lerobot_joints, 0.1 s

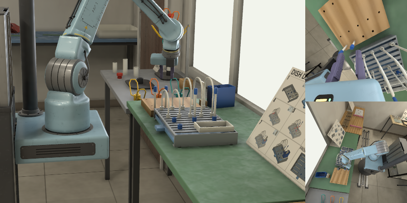R joints -58 33 -38 111 40 49 81, 482 287 139, 9 28 -96, 95 -30 0, 30. Torso joints 480. Base. Camera -33 -1624 538, 22 94 -25, 98 -22 2
{"j1.pos": -57.7, "j2.pos": 33.4, "j3.pos": -37.9, "j4.pos": 110.8, "j5.pos": 39.9, "j6.pos": 48.6, "j7.pos": 80.9, "grip.pos": 41, "t1.pos": 480.3, "forward.pos": 0.0, "left.pos": 0.0, "turn_left.pos": 0.0}

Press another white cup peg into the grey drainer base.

{"j1.pos": -56.5, "j2.pos": 35.4, "j3.pos": -35.5, "j4.pos": 111.1, "j5.pos": 43.1, "j6.pos": 46.5, "j7.pos": 78.2, "grip.pos": 41, "t1.pos": 480.3, "forward.pos": 0.0, "left.pos": -0.1, "turn_left.pos": 0.0}
